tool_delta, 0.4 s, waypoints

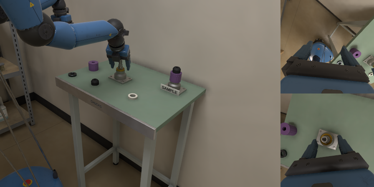R -69 386 974, 9 87 48, 98 0 -19, 67. L -396 333 1200, 7 100 4, 96 -6 -26, 94. Base. Camera 464, 3 48 88, 100 -6 0

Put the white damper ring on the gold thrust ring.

R390580443496498506492 L499500500 B500500500
